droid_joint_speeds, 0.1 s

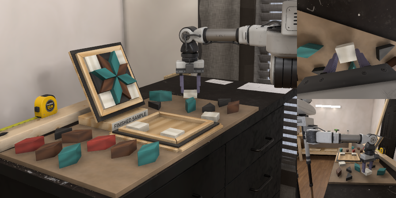R joints 72 97 -92 79 -83 89 -112, 745 -323 69, -1 0 -100, -88 -48 1, 53. Torso joints 687. Base. Camera -95 1076 460, 58 -77 -25, -80 -59 -4

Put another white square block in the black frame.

[0.04, 0.18, 0.15, 0.57, 0.17, 0.07, 0.96, 0.59, -0.001, 0.000, 0.000, 0.00]
